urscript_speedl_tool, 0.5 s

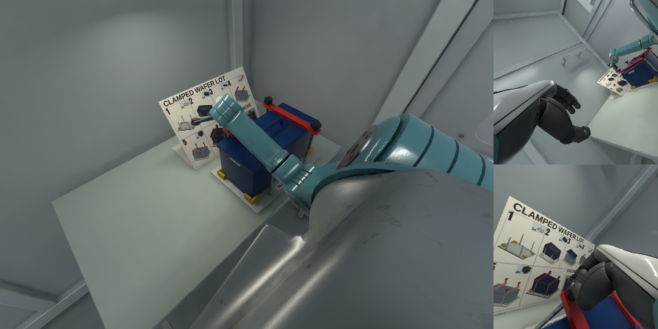R -86 465 620, -10 94 33, -1 -33 94, 0, tips 21 44 80, 18 45 124, 6 43 75. L -370 379 -165, -2 76 64, 9 64 -76, 40, tips 15 -20 124, 22 -74 125, 4 -74 125. Base. Head -54 49. Camera 1416, 0 75 66, 100 0 0

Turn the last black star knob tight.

speedl(in_tool([-0.001, 0.001, -0.001, 0.00, 0.00, 0.00]), a=5) # right
rq_move(255) # right
set_thumb([0.000, 0.000, 0.000]) # right
set_index([-0.001, 0.005, 0.001]) # right
set_middle([0.000, 0.000, 0.000]) # right
speedl(in_tool([0.000, 0.000, 0.000, 0.00, 0.00, 0.00]), a=5) # left
rq_move(149) # left
set_thumb([0.000, 0.000, 0.000]) # left
set_index([0.000, 0.000, 0.000]) # left
set_middle([0.000, 0.000, 0.000]) # left
set_base([0.000, 0.000, 0.000])
set_head([0.00, 0.00])
